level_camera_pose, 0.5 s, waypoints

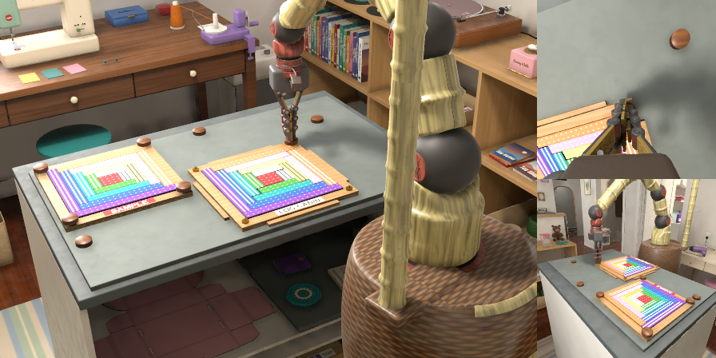R 28 861 1740, 0 100 0, 97 0 23, 0. Base. Camera 920, -2 50 87, 100 3 0
R507715685500600500597500523000 B500500500

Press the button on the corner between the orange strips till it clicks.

R508714683500600500597500523043
